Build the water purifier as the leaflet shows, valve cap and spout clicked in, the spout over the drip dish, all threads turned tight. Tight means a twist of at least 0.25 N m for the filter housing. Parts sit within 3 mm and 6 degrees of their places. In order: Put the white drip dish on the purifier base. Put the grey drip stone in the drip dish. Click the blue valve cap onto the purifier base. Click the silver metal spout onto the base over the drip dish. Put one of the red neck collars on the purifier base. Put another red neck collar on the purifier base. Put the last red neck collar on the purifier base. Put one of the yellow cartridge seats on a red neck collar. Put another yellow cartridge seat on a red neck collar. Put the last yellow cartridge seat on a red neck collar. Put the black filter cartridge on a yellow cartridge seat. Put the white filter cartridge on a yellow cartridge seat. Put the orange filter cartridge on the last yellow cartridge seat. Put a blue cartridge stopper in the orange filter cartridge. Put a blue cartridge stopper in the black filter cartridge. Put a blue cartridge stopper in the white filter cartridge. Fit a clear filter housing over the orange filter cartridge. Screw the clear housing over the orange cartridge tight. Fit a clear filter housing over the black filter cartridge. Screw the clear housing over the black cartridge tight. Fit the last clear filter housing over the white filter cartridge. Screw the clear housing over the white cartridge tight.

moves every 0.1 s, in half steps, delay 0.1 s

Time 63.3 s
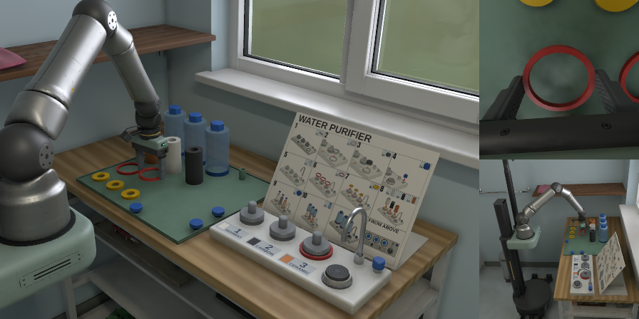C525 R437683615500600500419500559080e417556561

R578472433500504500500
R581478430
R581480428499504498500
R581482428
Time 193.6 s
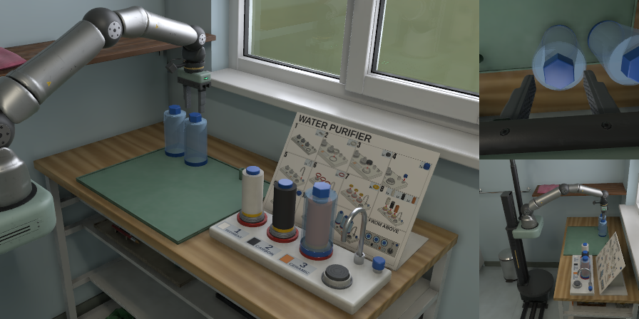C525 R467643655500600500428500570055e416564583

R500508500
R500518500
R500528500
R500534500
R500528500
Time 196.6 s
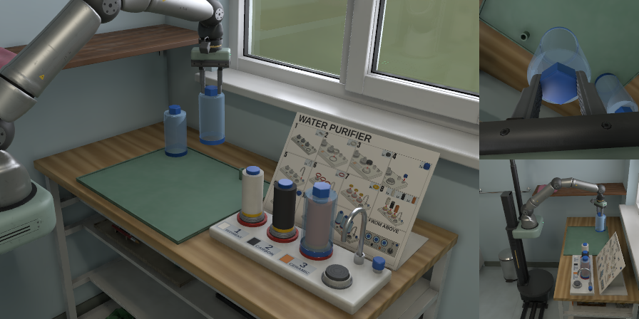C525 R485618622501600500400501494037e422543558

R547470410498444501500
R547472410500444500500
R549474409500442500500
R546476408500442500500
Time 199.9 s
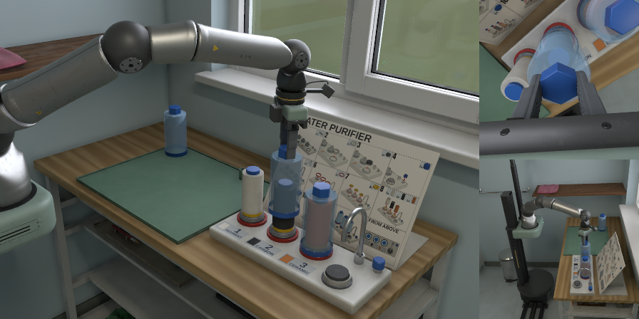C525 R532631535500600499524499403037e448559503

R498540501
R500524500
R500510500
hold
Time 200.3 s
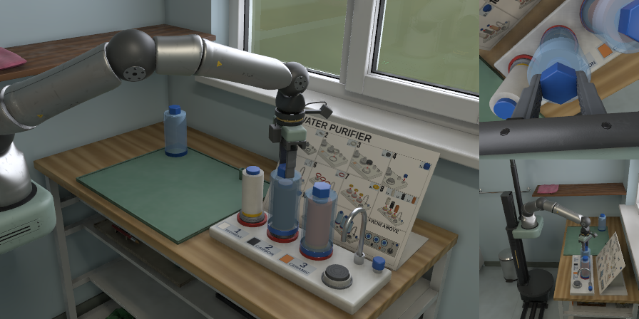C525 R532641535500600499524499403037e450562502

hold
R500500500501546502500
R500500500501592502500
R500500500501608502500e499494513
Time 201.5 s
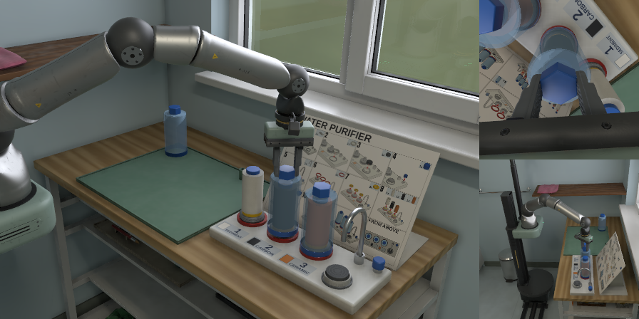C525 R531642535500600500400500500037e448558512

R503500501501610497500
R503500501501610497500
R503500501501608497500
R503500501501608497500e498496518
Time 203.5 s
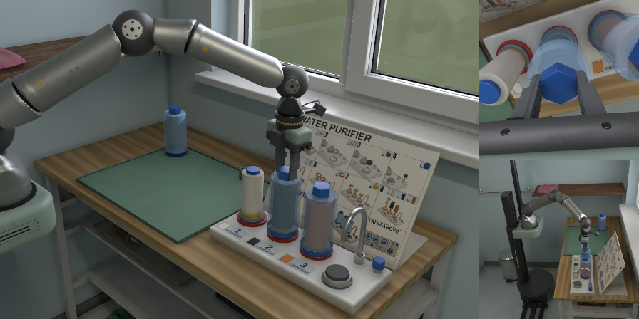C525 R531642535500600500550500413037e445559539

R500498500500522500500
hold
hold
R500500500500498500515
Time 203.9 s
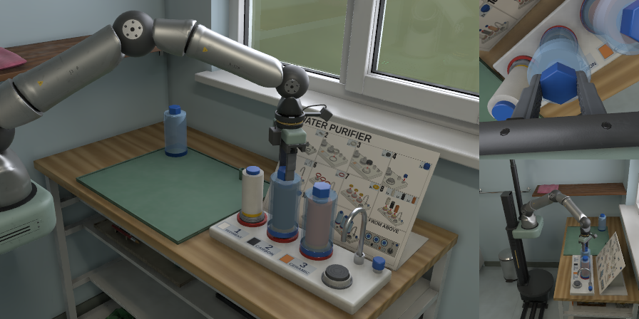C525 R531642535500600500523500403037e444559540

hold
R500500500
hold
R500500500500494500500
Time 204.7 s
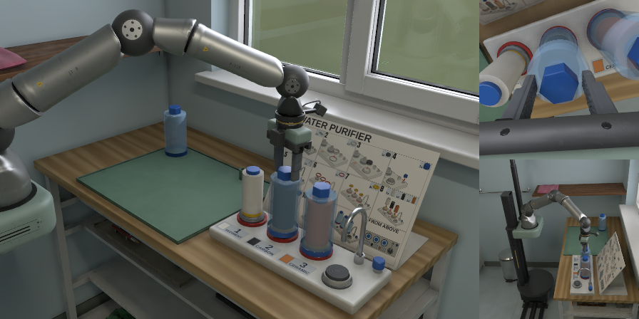C525 R531642535500600500572500431052e445558536

R500500500500392500500
R500500500500392500500
R500500500500392500500
R499500498498392501500
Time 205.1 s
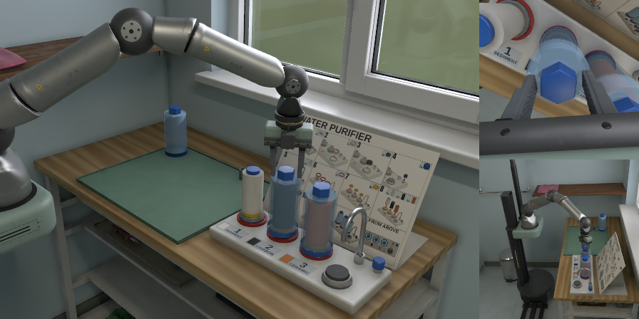C525 R531642535500600500600500496052e445556532

R499500498498390501500
R500500500500390500500
R500500500500392500500
R500500500500392500500
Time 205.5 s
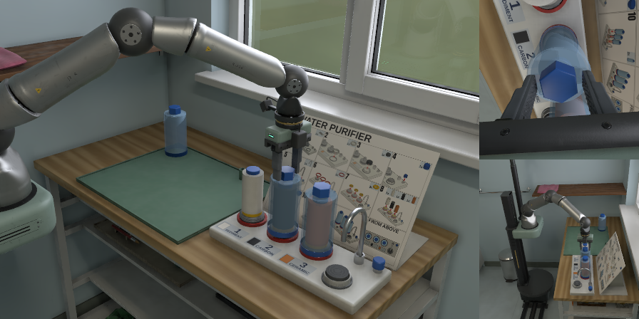C525 R531642535500600500569500572052e445556527

R502500499500392500500
R502498499500392500500
R501500502500392500500
R500500500500392500500
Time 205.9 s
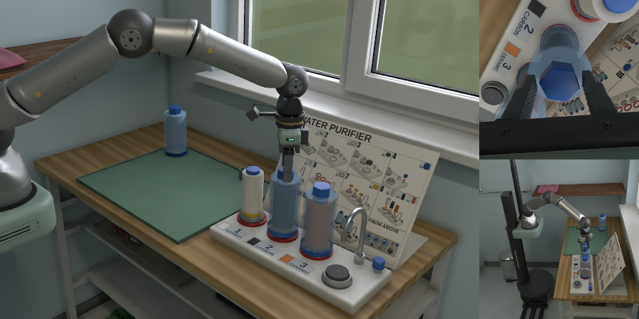C525 R532642535501600500483500599052e446556521

R499500498500392500500
R500500500500392500500e503504469
R501500502500390500500
R500500500500392500500
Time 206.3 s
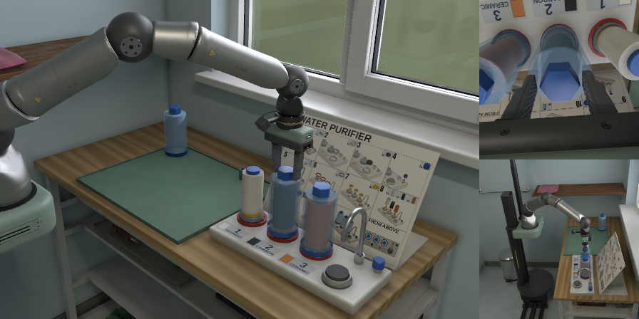C525 R532642535500600501415500553052e447557515

R498502501499392498500
R500500500499392498500
R500500500500390500500
R500500500500392500500
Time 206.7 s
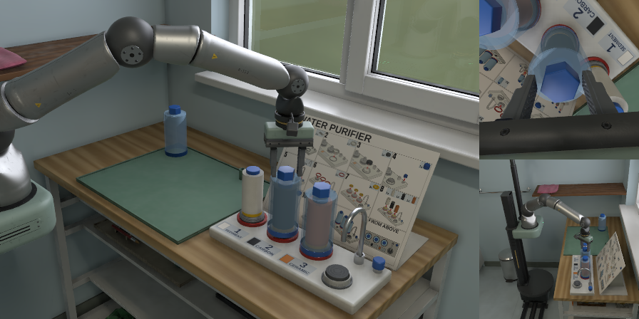C525 R532642535500600500404500472052e448558510

R500500500500392500500
R500500500500390500500
R500502500500392500500
R500500500499392498500e505514475
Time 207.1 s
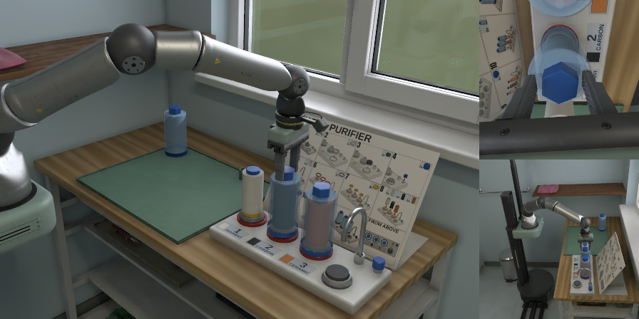C525 R532642535500600500447500415052e449560506

R500500500499392498500
R500500500500400500500
R500500500500438500500
R500502500500478500500
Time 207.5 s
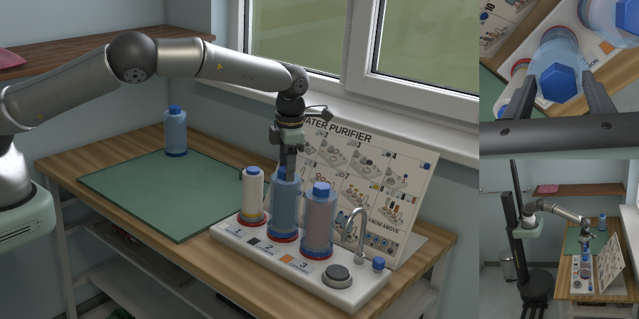C525 R532642535500600500520500402052e450563502

hold
R500500500500500500460
R500500500500502500460
R500500500500502500462
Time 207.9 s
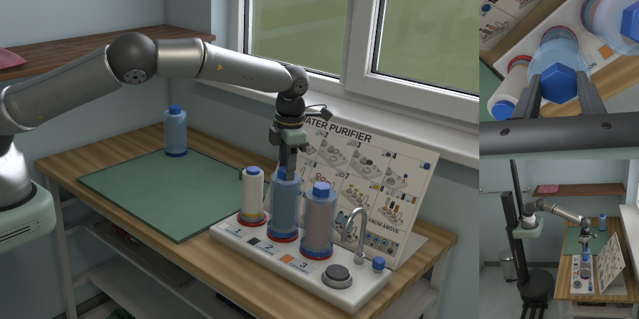C525 R532642535500600500524500403037e450563501

hold
R499500498500508500500
R499500498500546500500
R500500500500588500500
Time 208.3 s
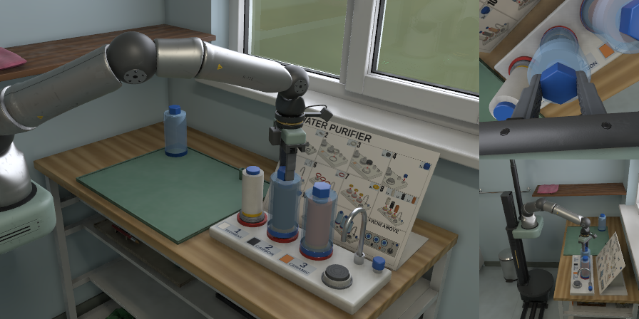C525 R532642535500600500509500400037e450562502

R500500500500606500500
R500500500500608500500
R500500500501608502500
R500500500501610502500
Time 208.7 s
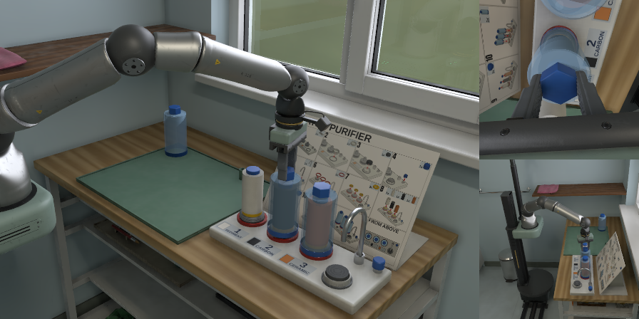C525 R532642535500600500441500419037e449560506

R501500502502610499500
R501500502502608499500e496492515
R501500502502608499500
R501500502502608499500
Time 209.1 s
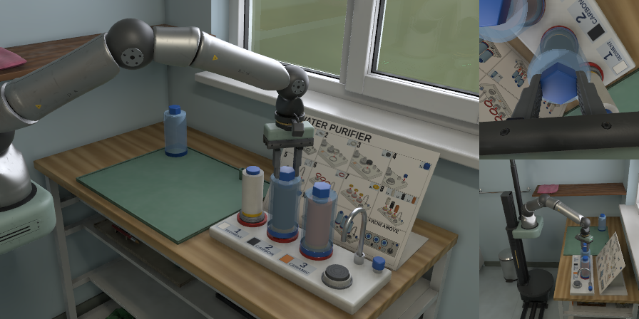C525 R531643535500600500401500490037e448558510

R502500503502608499500
R504500502502608499500
R504500502502610499500
R504500502502610499500
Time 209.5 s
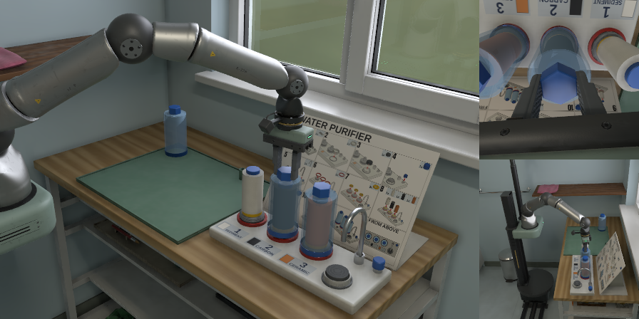C525 R531643535500600500433500575037e447556517

R504500502502608499500
R506500501501608497500
R506500501501608497500
R504500499501608497500
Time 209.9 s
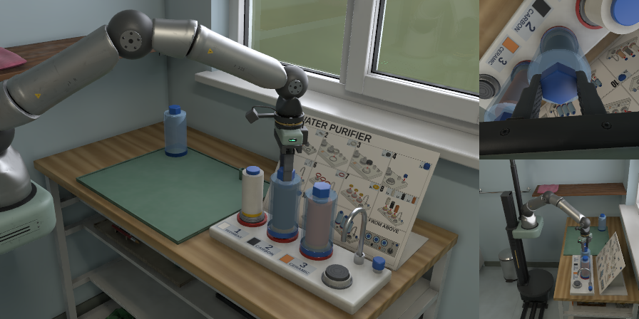C525 R531643535500600500511500599037e446556523

R504500499501610497500
R504500499499610498500e498500518
R504500499499608498500
R503500498499608498500
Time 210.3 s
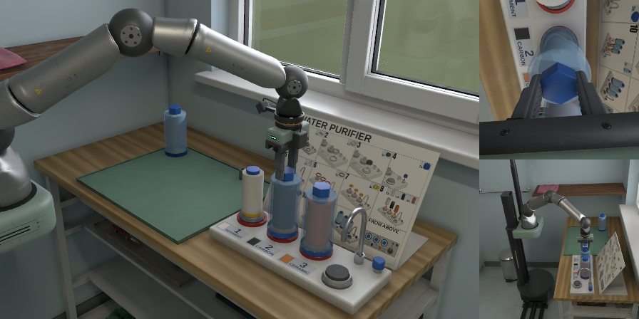C525 R531643535500600500575500567037e446556526

R503500498499608498500
R503500498499610498500
R503500498499610498500
R503500498499608498500
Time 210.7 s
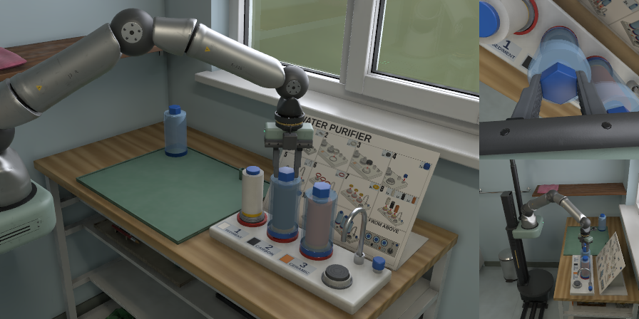C525 R531643535500600500599500489037e445557532

R502500496500608500500
R501500497500608500500
R501500497500608500500
R501500497500602500500
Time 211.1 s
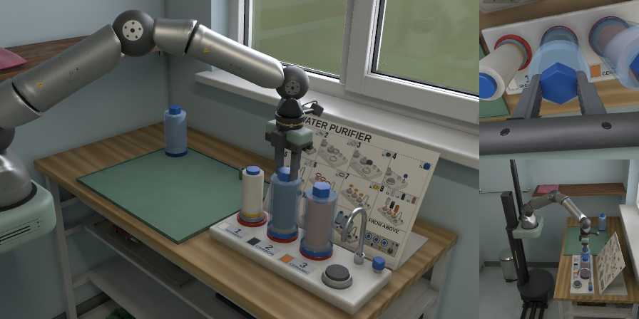C525 R531643535500600500559500419037e445558537

R502500499500562500500
R500498500500520500500
hold
R500498500500500500500
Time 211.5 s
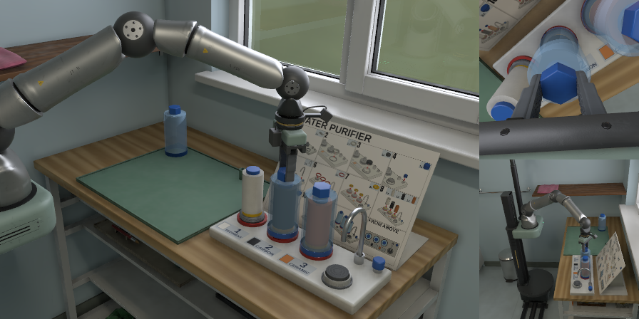C525 R532643535500600500524500403037e445559540

R500498500500500500515
hold
hold
hold
R500502500500492500500
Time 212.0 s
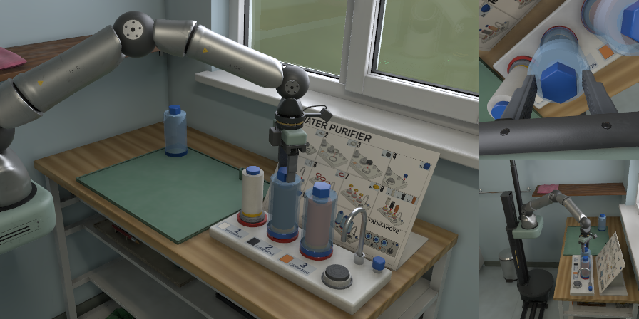C525 R532643535500600500524500403052e445559540

R500502500500454500500
R499500498500412500500
R499500498500394500500
R500500500500392500500
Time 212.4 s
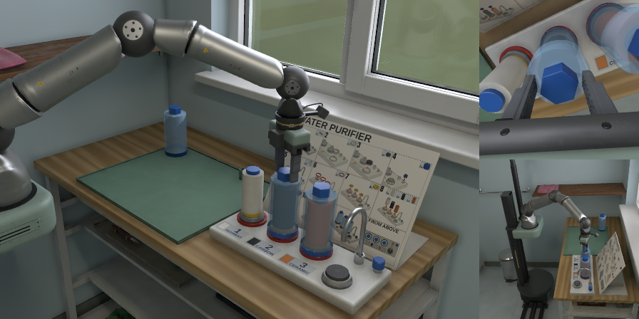C525 R532643535500600500556500417052e445558538

R500500500500392500500
R500500500499392498500
R500500500499392498500
R500500500498392501500
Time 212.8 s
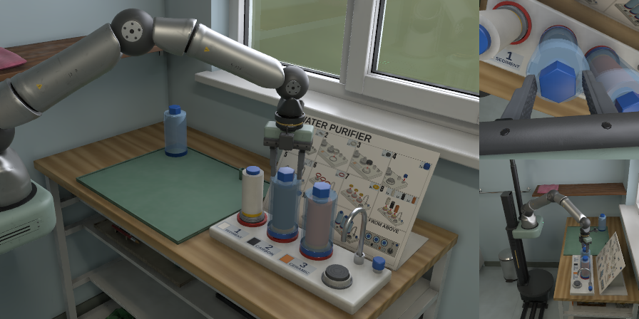C525 R531643535501600500599499486052e445557533

R500500500498392501500
R500500500500392500500e507498468
R500500500500390500500
R502500499500390500500
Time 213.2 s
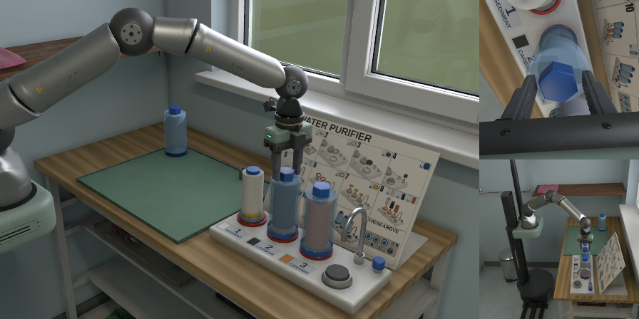C525 R531643535501600499570500572052e446556526

R499500503500392500500
R500500500500392500500
R500500500500392500500
R500500500498392501500
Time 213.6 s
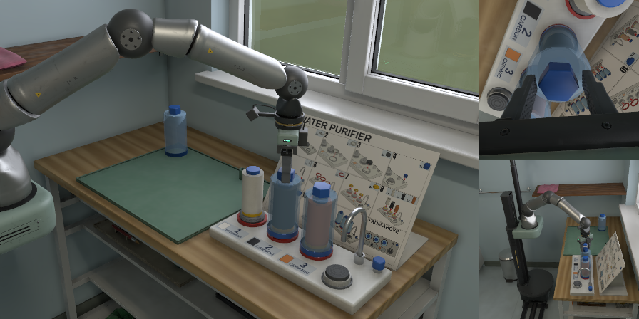C525 R532643535501600500493500600052e446556520

R500500500498392501500
R500500500500392500500
R500500500500392500500
R500500500500392500500
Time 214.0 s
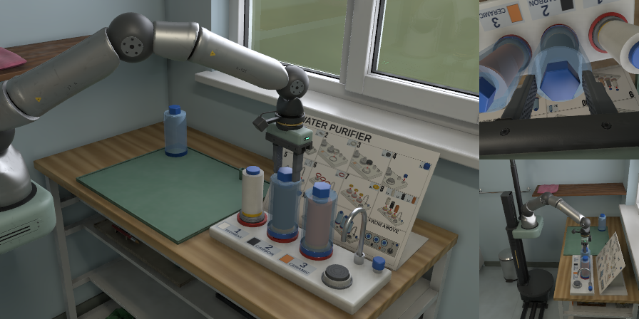C525 R532643535500600500428500570052e447556517

R500502500500392500500
R499500498500392500500e504508471
R500500500500390500500
R500500500500390500500
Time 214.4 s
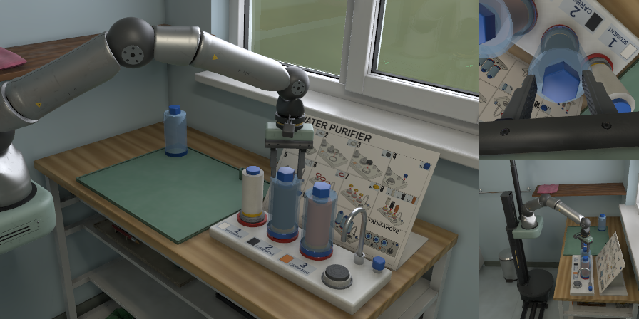C525 R532643535500600500401500483052e449559510

R498502501500392500500
R500500500499392498500
R500500500499392498500
R500500500500392500500
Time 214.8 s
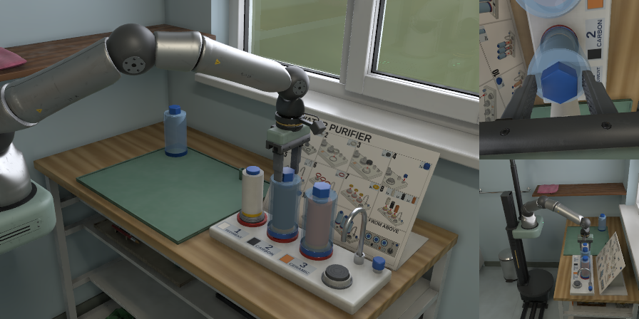C525 R532643535500600500438500421052e449560506

R500500500500392500500
R500500500500398500500
R500500500500436500500
hold
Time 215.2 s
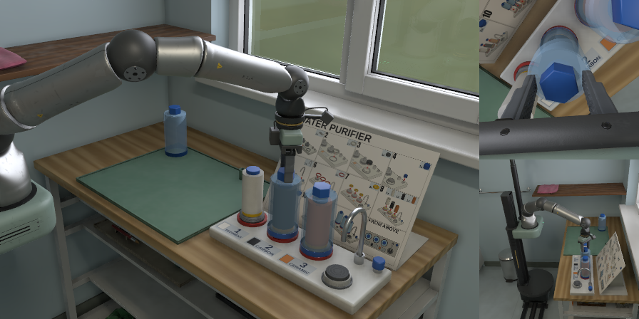C525 R532643535500600500521500402052e450563502

hold
R498500501500500500460
R500500500500500500460
R500500500500500500460
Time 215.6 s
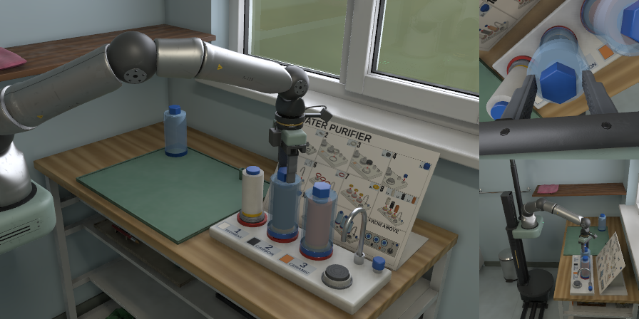C525 R531643535500600500524500403038e450563502

R500500500500502500490
R500500500500508500490
R500500500500546500490e499500503
R500500500500588500500
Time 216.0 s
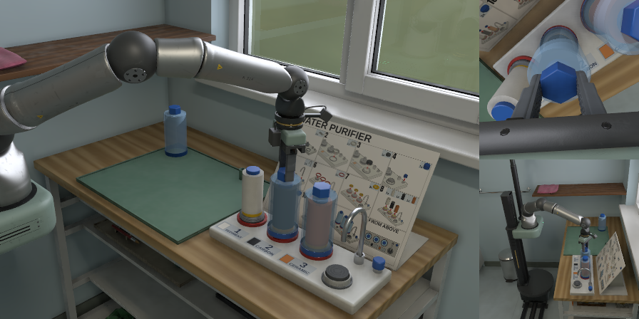C525 R531643535500600500522500402037e450563502

R500500500500606500500
R500500500500608500500
R500500500500608500500
R501500502502610499500
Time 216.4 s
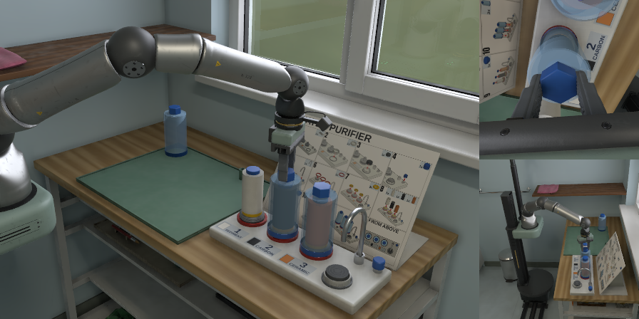C525 R531643535500600500450500413037e449561506

R501500502502610499500
R501500502502608499500
R503500501502608499500
R503500501502608499500
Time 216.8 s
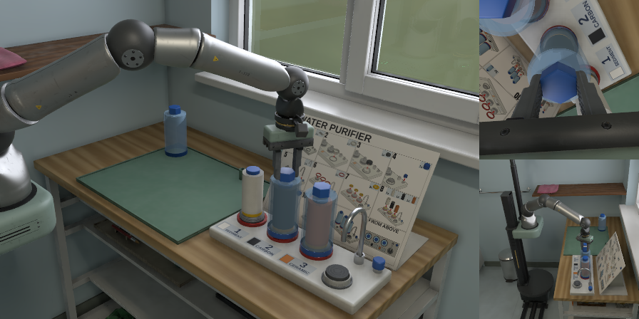C525 R531643535500600500402500480037e448558511

R503500501502608499500e497494514
R503500501502608499500
R503500501502608499500
R503500501502610499500
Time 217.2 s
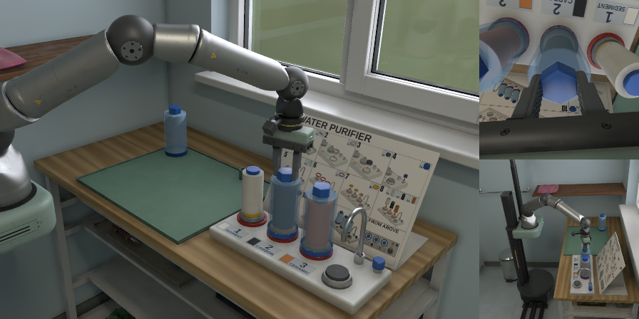C525 R531643535500600500419500559037e447557515

R503500501499610498500
R503500501499608498500
R504500499500608500500
R504500499500608500500
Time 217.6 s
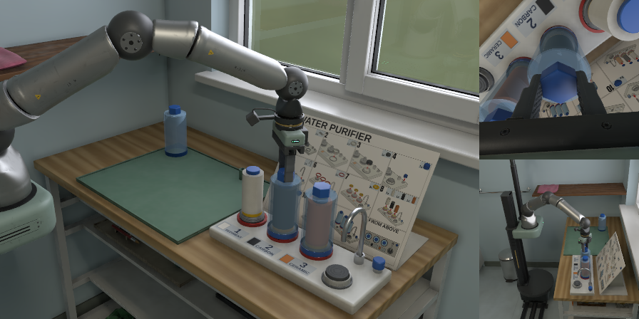C525 R531643535500600500500500600037e446556522

R504500499500608500500
R504500499500610500500
R504500499500610500500
R504500499500608500500
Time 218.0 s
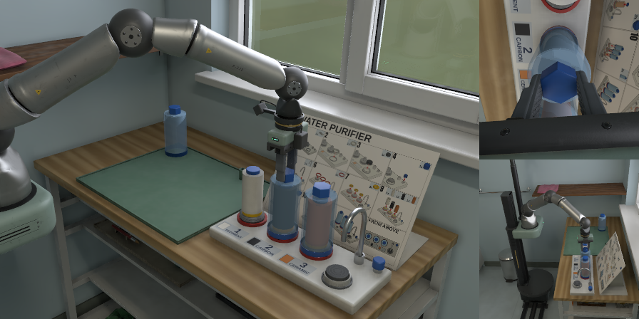C525 R531643535500600500575500567037e446556528

R503500498500608500500
R503500498500608500500
R503500498500608500500
R502500499500610500500e500506517
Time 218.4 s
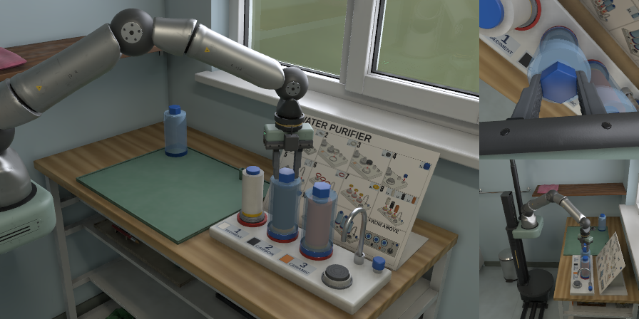C525 R531644535500600500599500490037e445557534

R502500499500610500500
R502500499500608500500
R502500499500608500500
R502500499500604500500
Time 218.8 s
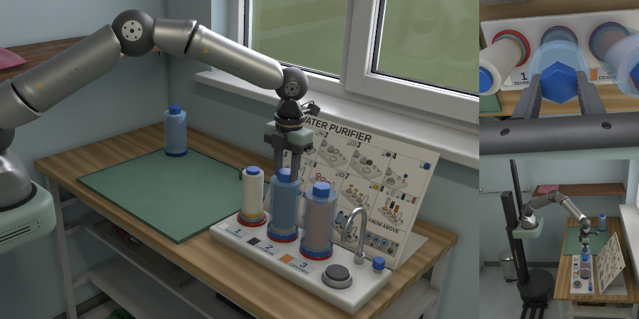C525 R531644535500600500567500425037e445558537

R502500499500578500500
R502500499500548500500
R502500499500522500500
hold
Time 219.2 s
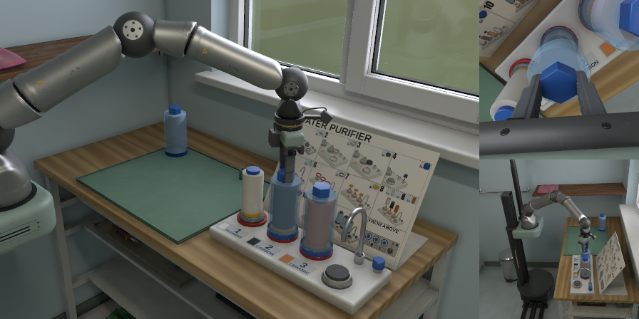C525 R531644535500600500514500401037e445560541

R502500499500506500500
hold
R502500499500506500515
hold
R500500500
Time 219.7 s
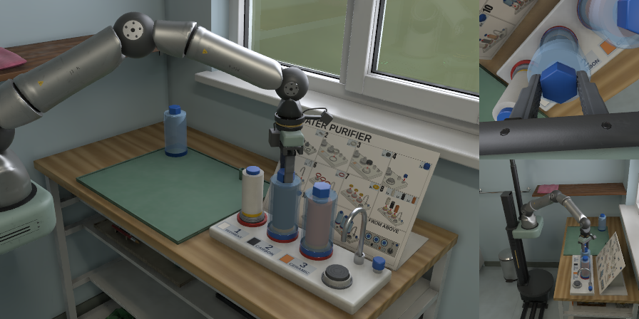C525 R532644535500600500512500401052e445560541

hold
R498498501
R499486498
R495472503500498500500
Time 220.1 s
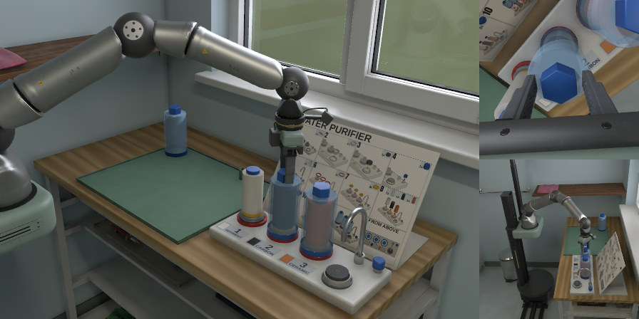C525 R531643535500600500510500401052e444559541

R476462521500488500500
R454460543499476503500
R441470555499454503500
R434486559499432503500
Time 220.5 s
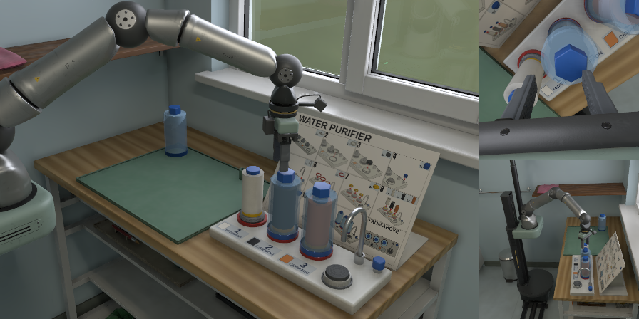C525 R525635541499600500524500403052e436550544

R432496561498422504500
R436498558497420502503
R437500557497420502500
R437502557497420502500
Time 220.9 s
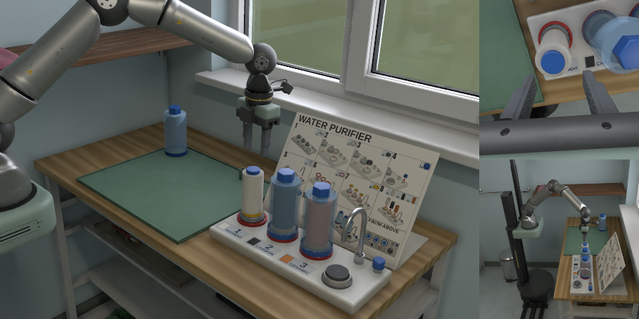C525 R512634553499600498569499428055e428542547

R440502558497420502500
R440502558497420502500e467472501
R441502559497420502500e468474500
R443502563496420501500e471480503
